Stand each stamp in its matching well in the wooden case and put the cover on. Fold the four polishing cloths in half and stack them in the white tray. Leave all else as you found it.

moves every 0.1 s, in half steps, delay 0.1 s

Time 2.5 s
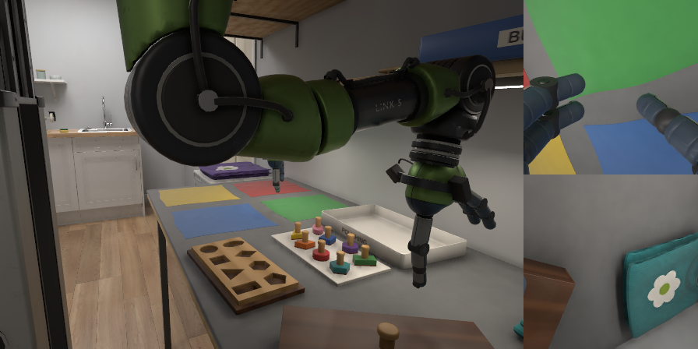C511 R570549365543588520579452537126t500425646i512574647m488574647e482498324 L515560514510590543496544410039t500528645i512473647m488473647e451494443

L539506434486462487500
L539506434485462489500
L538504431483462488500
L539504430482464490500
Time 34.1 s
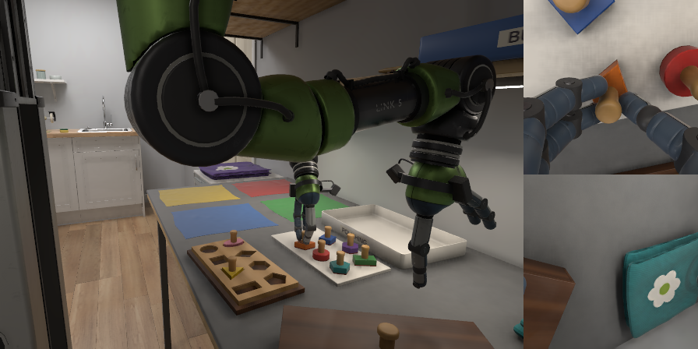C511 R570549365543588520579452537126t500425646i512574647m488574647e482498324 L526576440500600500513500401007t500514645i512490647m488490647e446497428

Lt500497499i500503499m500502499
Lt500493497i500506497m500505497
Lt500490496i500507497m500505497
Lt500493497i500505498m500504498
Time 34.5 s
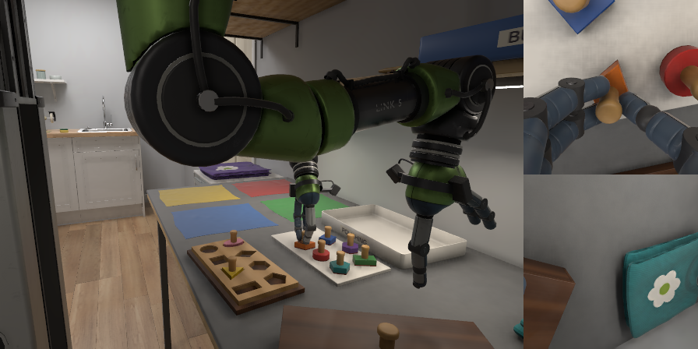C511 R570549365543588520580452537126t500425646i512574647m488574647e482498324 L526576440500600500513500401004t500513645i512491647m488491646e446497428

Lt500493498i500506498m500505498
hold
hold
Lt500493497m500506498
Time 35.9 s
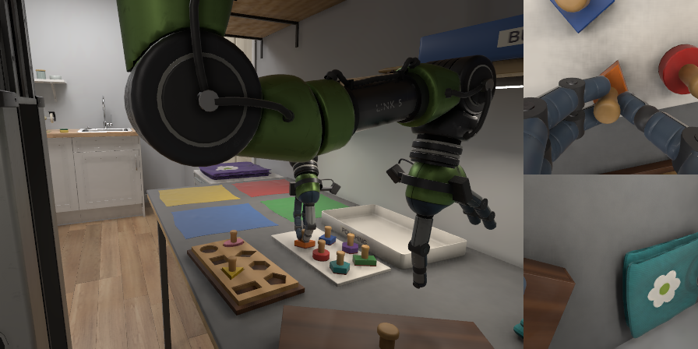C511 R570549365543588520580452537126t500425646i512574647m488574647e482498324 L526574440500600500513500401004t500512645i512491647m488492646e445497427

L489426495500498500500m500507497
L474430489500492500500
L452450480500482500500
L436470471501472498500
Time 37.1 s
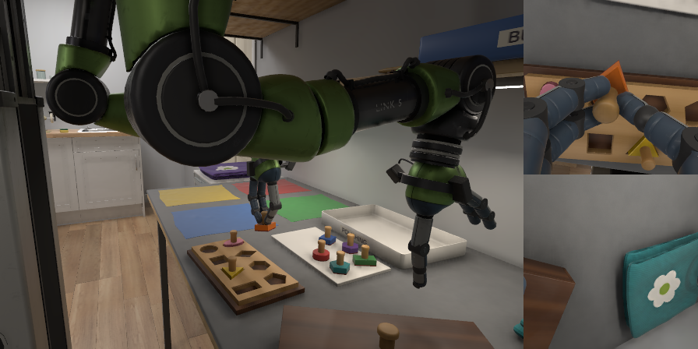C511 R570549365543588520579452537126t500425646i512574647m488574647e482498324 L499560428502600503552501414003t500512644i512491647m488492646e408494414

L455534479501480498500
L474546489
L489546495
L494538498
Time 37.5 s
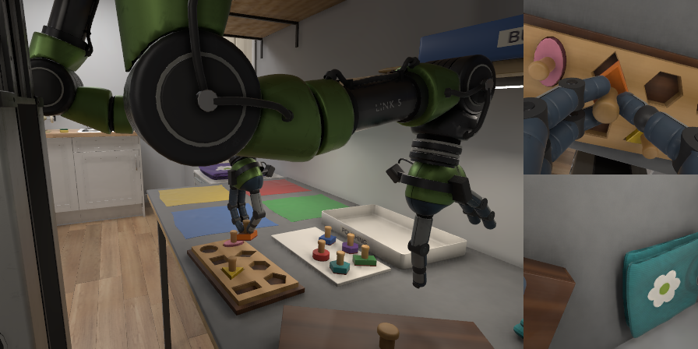C511 R570549365543588520579452537126t500425646i512574647m488574647e482498324 L491566424503600504563501422003t500512644i512491647m488492646e397491412

Lt500492497i500509496
L498508499
hold
hold
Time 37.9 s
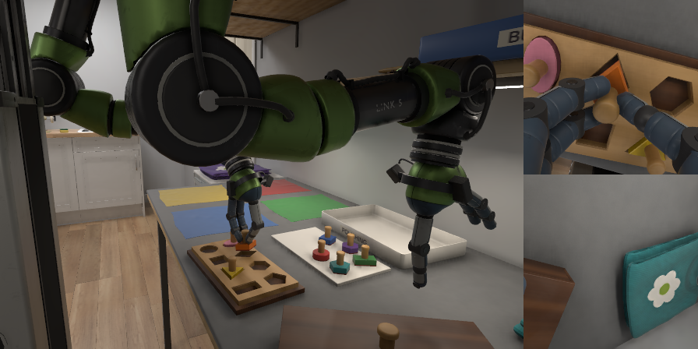C511 R570549365543588520580452537126t500425646i512574647m488574647e482498324 L490569424503600504563501422003t500512644i512491647m488492646e398491412

L500500500
L500502500503498503500
L501506498504498506500
L502506496506496507500
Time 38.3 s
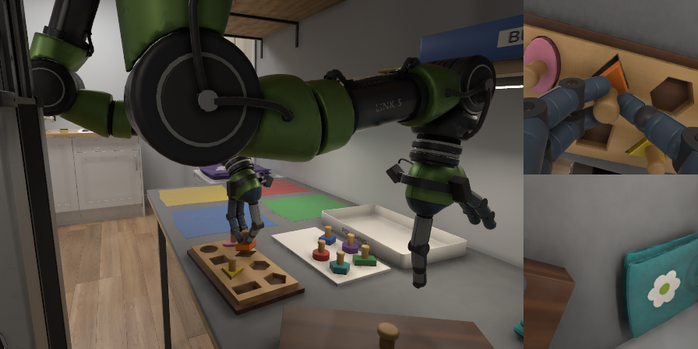C511 R570549365543588520579452537126t500425646i512574647m488574647e482498324 L490570424502600504563502423003t500512644i512491647m488492646e398491413

L502508496506496507500
L501508498
L498510499503498503500
L498510499
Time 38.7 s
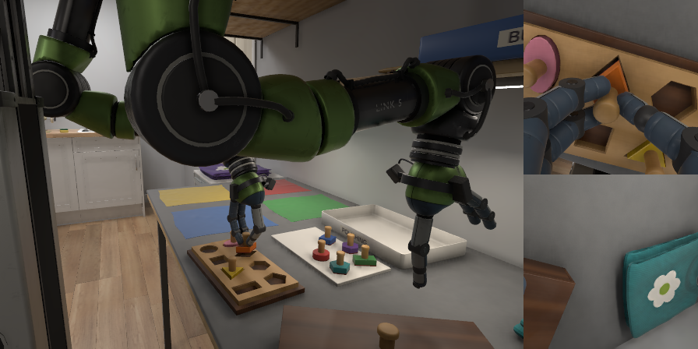C511 R570549365543588520580452537126t500425646i512574647m488574647e482498324 L491571424498600507565507424003t500512644i512491647m488492646e399492415

L498510499
L498510499
L498510499
L498508499
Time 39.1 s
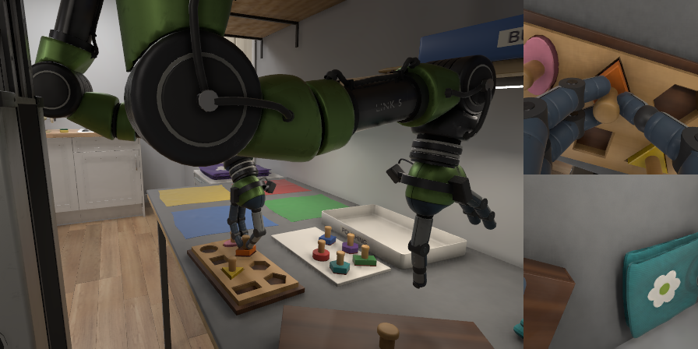C511 R570549365543588520579452537126t500425646i512574647m488574647e482498324 L491573424497600507565507424003t500512644i512491647m488492646e400492415

L498508499
L498506499
L498506499
L498504499
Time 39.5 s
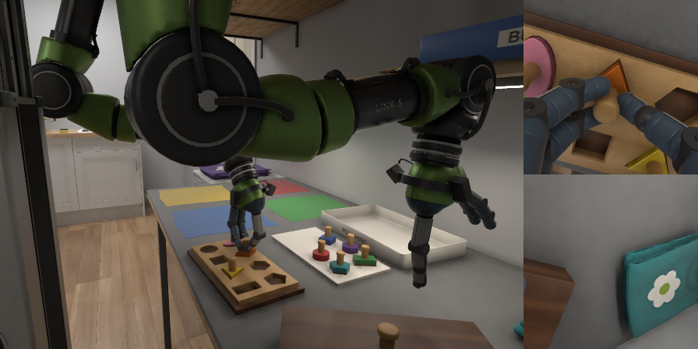C511 R570549365543588520579452537126t500425646i512574647m488574647e482498324 L491574424498600507565507424003t500512644i512491647m488492646e400492415

L498504499
L498504499
hold
L498504499
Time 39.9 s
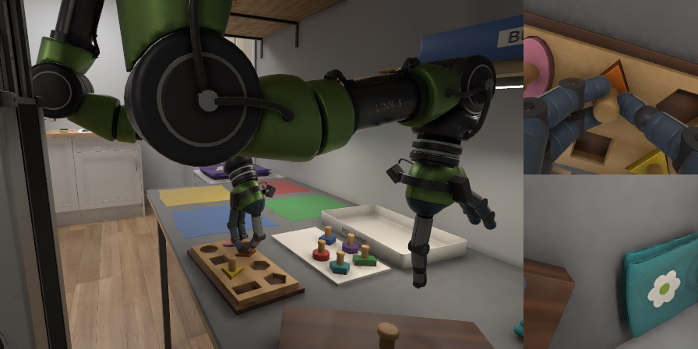C511 R570549365543588520579452537126t500425646i512574647m488574647e482498324 L491575424498600507565507424003t500512644i512491647m488492646e400492415

L498500499
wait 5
Lt500494498i500508497m500506498
Lt500498499i500503499m500502499
Lt500501500i500499500m500499500
Lt500502500i500498500m500498500
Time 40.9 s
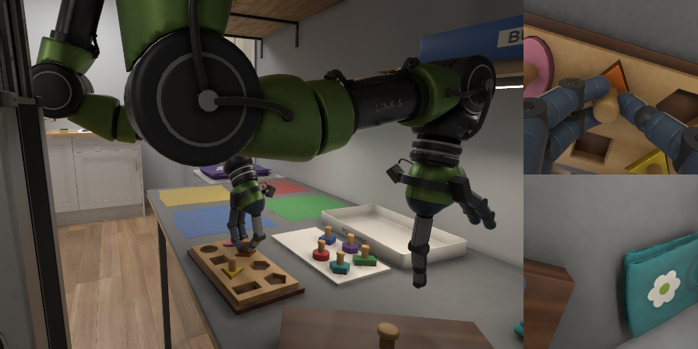C511 R570549365543588520579452537126t500425646i512574647m488574647e482498324 L490575424498600507565507424004t500512644i512490647m488491646e400492415

Lt500503500i500497500m500497500
Lt500504500i500496500m500496500
Lt500513501i500487500m500486500
Lt500513501i500487499m500486500
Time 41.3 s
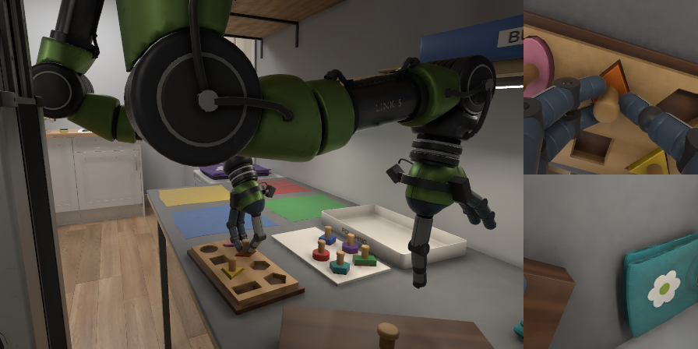C511 R570549365543588520579452537126t500425646i512574647m488574647e482498324 L490575424497600507565507424015t500517645i512485647m488486646e400492415

Lt500507501i500491500m500490500
Li500497500m500496500
hold
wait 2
L498486499
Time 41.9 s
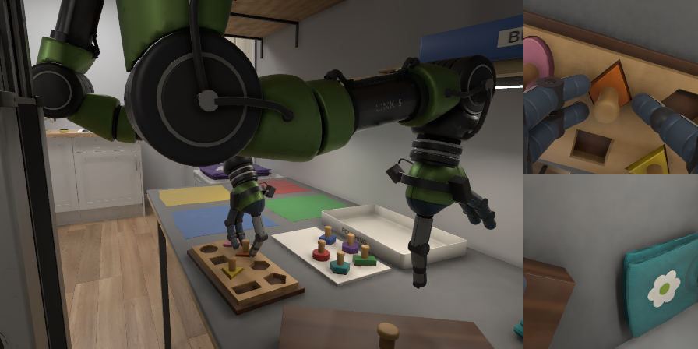C511 R570549365543588520579452537126t500425646i512574647m488574647e482498324 L490575424498600507565507424031t500524646i512477647m488477646e400492415

L498472499
L499448502
L505434504
L528436516498502499500
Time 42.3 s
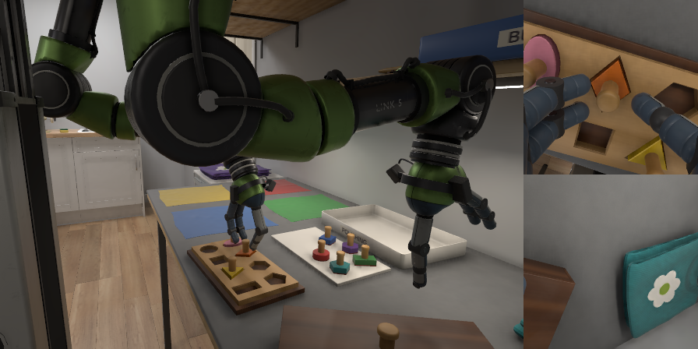C511 R570549365543588520579452537126t500425646i512574647m488574647e482498324 L491570424498600507565507424031t500524646i512477647m488477646e399492415

L555452528497504501500
L579474538496504500500
L592488544496504498500
L594496544496504498500
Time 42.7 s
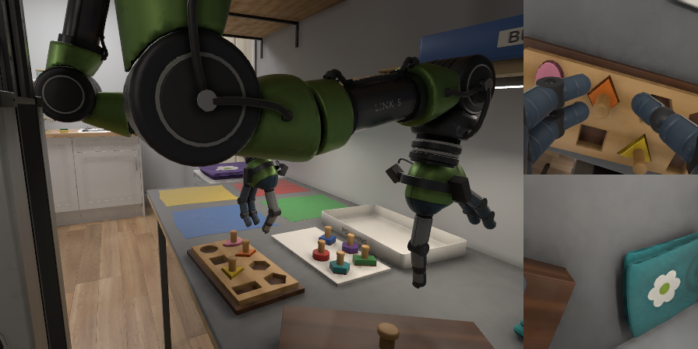C511 R570549365543588520579452537126t500425646i512574647m488574647e482498324 L502563429498600505563505423031t500524646i512477647m488477646e409495416

L594498544496506498500
L594500544
L592500544496506498500
L595500543
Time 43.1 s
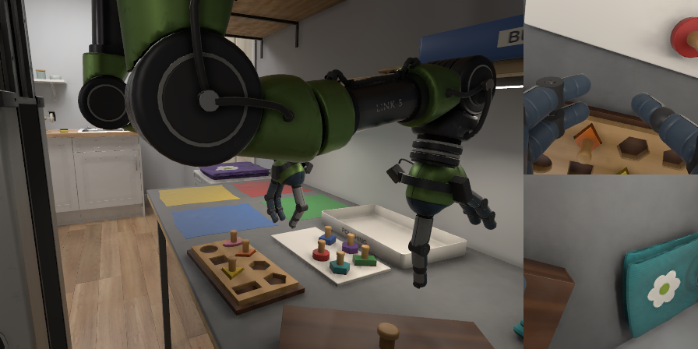C511 R570549365543588520579452537126t500425646i512574647m488574647e482498324 L517563437499600503561504421031t500524646i512477647m488477646e426498420

L594498544496506498500
L596498545496504498500
L592502544496506498500
L584518538
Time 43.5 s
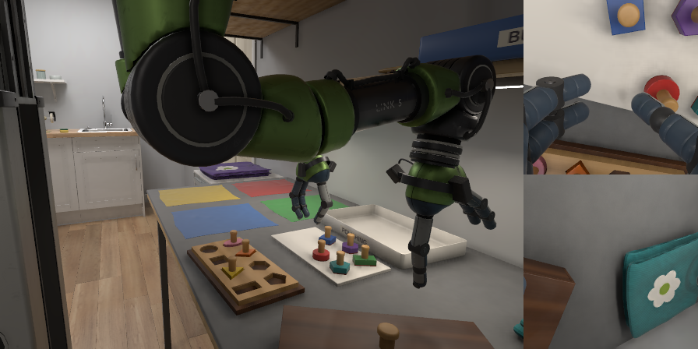C511 R570549365543588520580452537126t500425646i512574647m488574647e482498324 L533563444499600501559501419031t500524646i512477647m488477646e443497427

L569538532498504499500
L543554521
L521560511
L506552502
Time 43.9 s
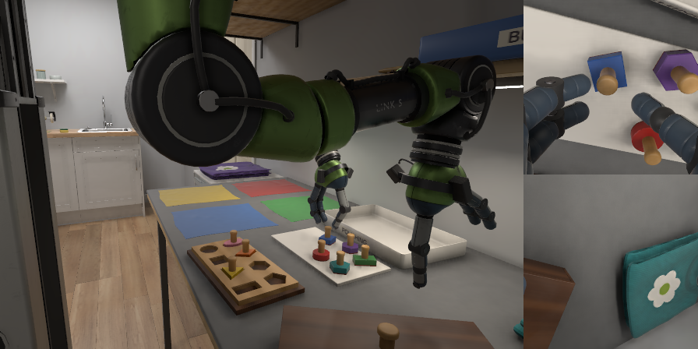C511 R570549365543588520580452537126t500425646i512574647m488574647e482498324 L542571448499600500557501418031t500524646i512477647m488477646e455495431

L498538499
L498522499
hold
hold
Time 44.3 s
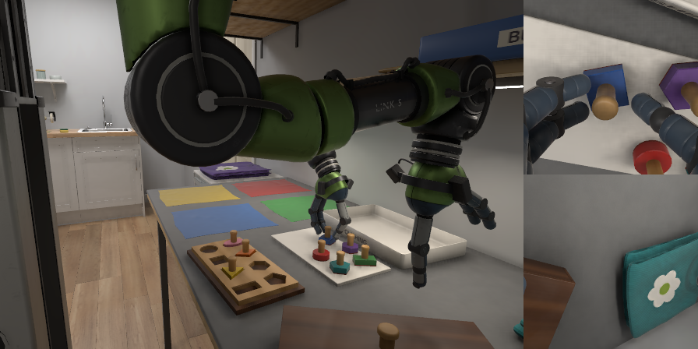C511 R570549365543588520579452537126t500425646i512574647m488574647e482498324 L543576448499600500557501418031t500524646i512477647m488477646e456494432

hold
L498498499
hold
Lt500495500i500505500m500504500
hold
Lt500495500i500505500m500504500
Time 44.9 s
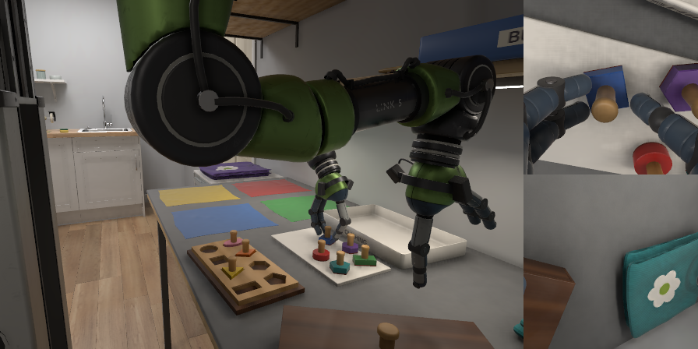C511 R570549365543588520579452537126t500425646i512574647m488574647e482498324 L543576448499600500557501418025t500521646i512480647m488479646e456494432

Lt500495500i500505500m500504500
Lt500495500i500505500m500504500
Lt500495500i500505500m500504500
Lt500495500i500505500m500504500
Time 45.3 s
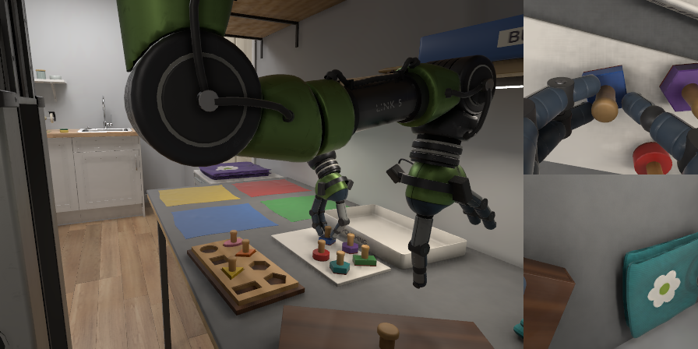C511 R570549365543588520580452537126t500425646i512574647m488574647e482498324 L543576448499600500557501418014t500516646i512485647m488483646e456494432

Lt500495500i500505500m500504500
Lt500495500i500505500m500504500
Lt500499500i500503500m500504500
Li500500499m500505500
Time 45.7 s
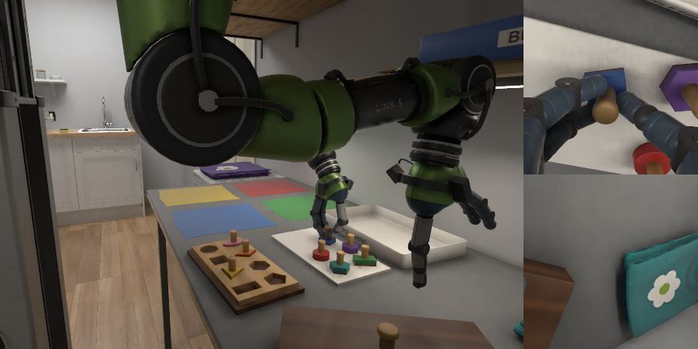C511 R570549365543588520579452537126t500425646i512574647m488574647e482498324 L543576448499600500557501418007t500512646i512489647m488487647e456494432

Lt500497499i500503499m500501500
Lt500492497i500506498m500503499
Lt500490496i500507498m500503498
Lm500505497
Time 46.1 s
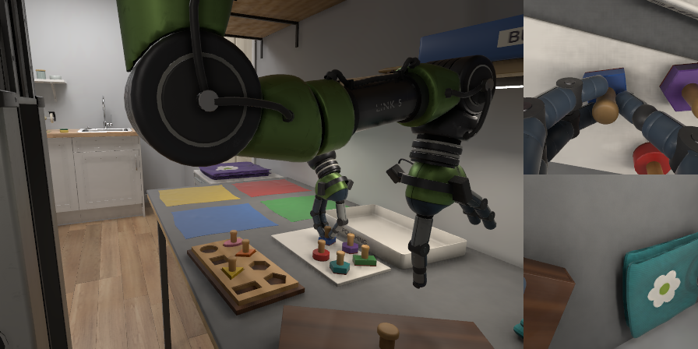C511 R570549365543588520580452537126t500425646i512574647m488574647e482498324 L543576448499600500557501418005t500511645i512490647m488488647e456494432

Lm500506497
Li500506498
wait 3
L498486499
L498472499
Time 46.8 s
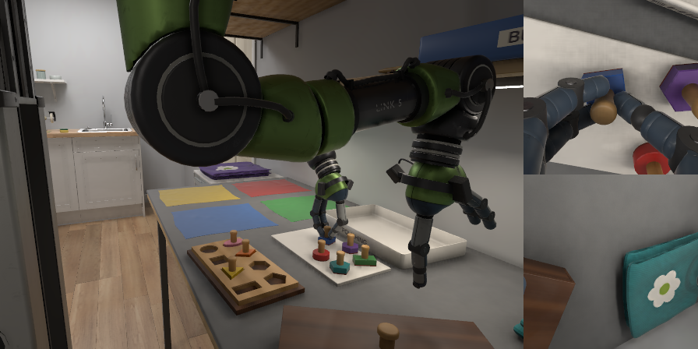C511 R570549365543588520579452537126t500425646i512574647m488574647e482498324 L543576448499600500557501418004t500510645i512490647m488487646e456494432

L498448499
L494432498
L481424490500502500500
L460428481500506500500
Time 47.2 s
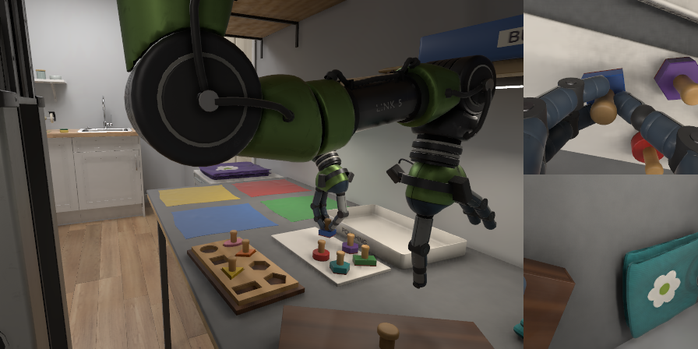C511 R570549365543588520580452537126t500425646i512574647m488574647e482498324 L542568448500600500557501418004t500510645i512490647m488488646e453495431

L439450470500510500500i500507497m500507497
L419474461500512500500t500491497i500508497m500508497
L408492455500512500500t500490496m500509497
L405498453500514500500i500508497
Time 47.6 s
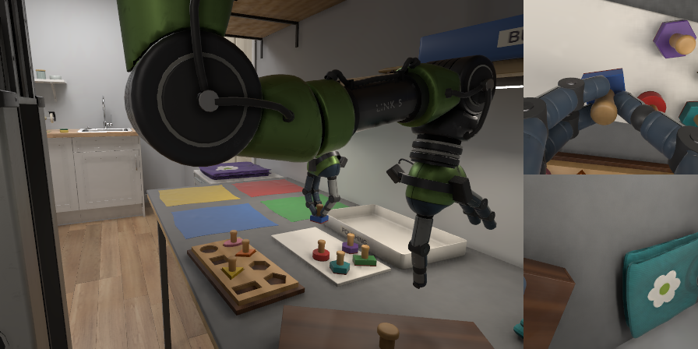C511 R570549365543588520580452537126t500425646i512574647m488574647e482498324 L533560443500600501553500415003t500510645i512491647m488488646e441497426

L405500453500514500500
L405500453500514500500t500494498i500506498m500506498
L405500453500514500500
L405500453502514501500
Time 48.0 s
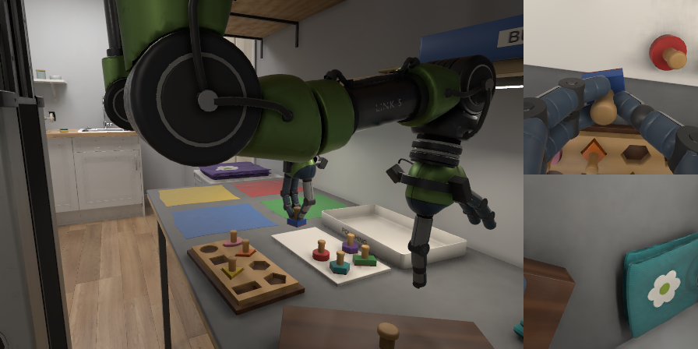C511 R570549365543588520579452537126t500425646i512574647m488574647e482498324 L517560436501600501546500411003t500510645i512491647m488488646e426498420

L405500453502514501500t500493497
L405500453502514501500
L405500453500512500500
L405500453500514500500
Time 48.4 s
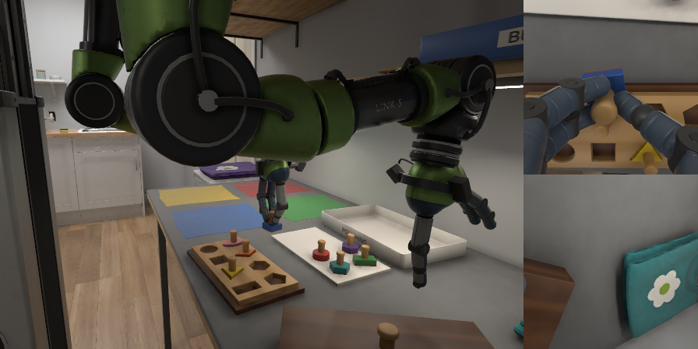C511 R570549365543588520579452537126t500425646i512574647m488574647e482498324 L502560428501600502539502408003t500510645i512491647m488488646e411495416

L405500453500514500500
L407500454500514500500
L408508455500514500500
L414516457500512500500
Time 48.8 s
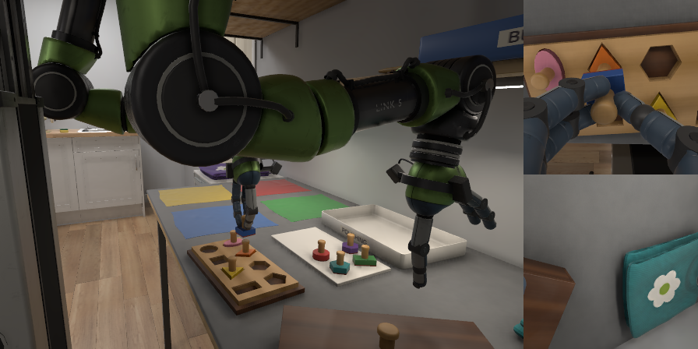C511 R570549365543588520579452537126t500425646i512574647m488574647e482498324 L487560420501600502532502405003t500510645i512491647m488488646e397491413

L435534468
L461546479500504500500
L482548490
L495538496
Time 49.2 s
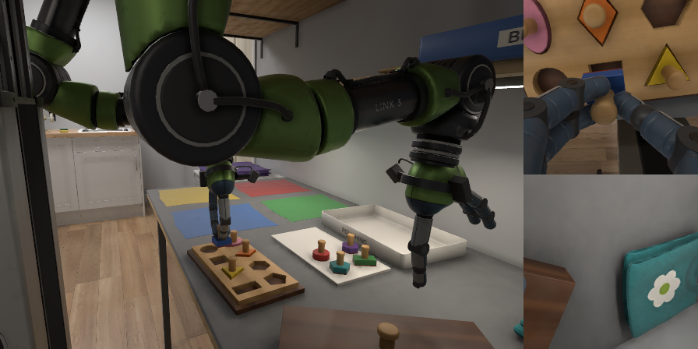C511 R570549365543588520579452537126t500425646i512574647m488574647e482498324 L477566415501600502528502404003t500510645i512491647m488488646e390488413

L498522499
L500510500
hold
hold
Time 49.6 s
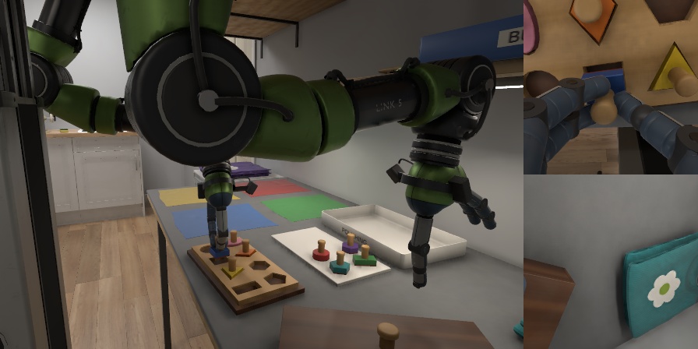C511 R570549365543588520580452537126t500425646i512574647m488574647e482498324 L477570415501600502527502404003t500510645i512491647m488488646e391488413

hold
L498500499
L498504499
L498506499
L497508501
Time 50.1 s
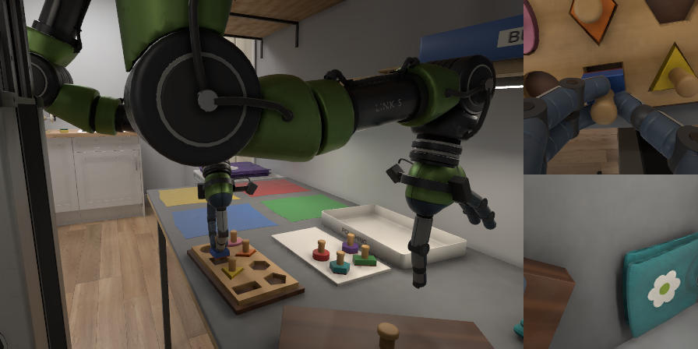C511 R570549365543588520579452537126t500425646i512574647m488574647e482498324 L477570415501600502527502404003t500510645i512491647m488488646e391488413

L497508501
L498508499
L498510499
L500510500
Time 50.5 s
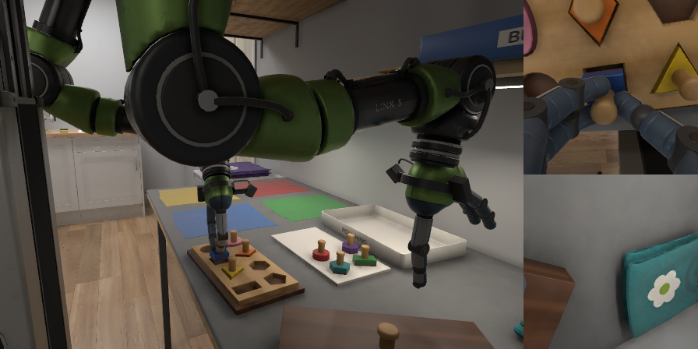C511 R570549365543588520579452537126t500425646i512574647m488574647e482498324 L477571415501600502527502404003t500510645i512491647m488488646e391488413

L500510500
L500510500
L498508499
L498508499
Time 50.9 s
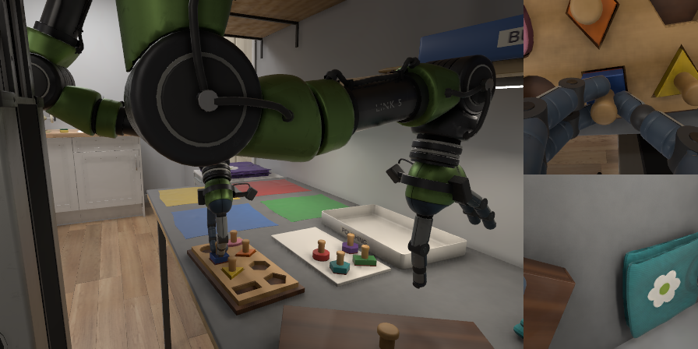C511 R570549365543588520579452537126t500425646i512574647m488574647e482498324 L477573415501600502527502404003t500510645i512491647m488488646e392488413

L498506499
L498506499
L498506499
hold
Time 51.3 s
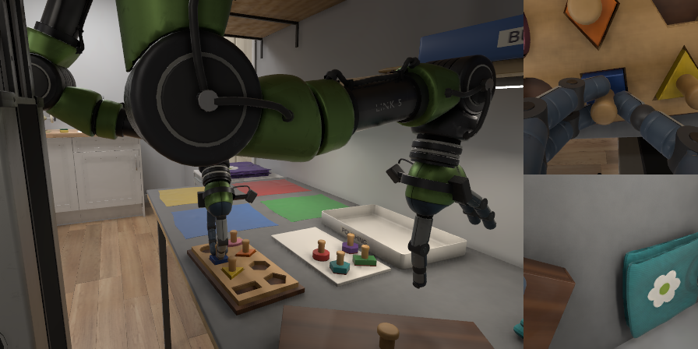C511 R570549365543588520579452537126t500425646i512574647m488574647e482498324 L477574415501600502527502404003t500510645i512491647m488488646e392489413

L500504500
L500504500
hold
L498500499m500508497
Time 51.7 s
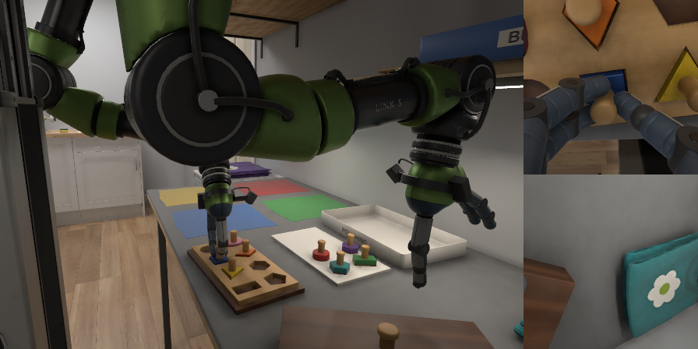C511 R570549365543588520579452537126t500425646i512574647m488574647e482498324 L477575415501600502527502404003t500509645i512491647m488488646e393489413

Lt500493497i500507497
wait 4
Li500506498
Lt500497499i500503499m500503499
Lt500501500i500499500m500499500
Lt500502500i500498500m500498500
Lt500503500i500497500m500497500
Lt500504500i500496500m500496500
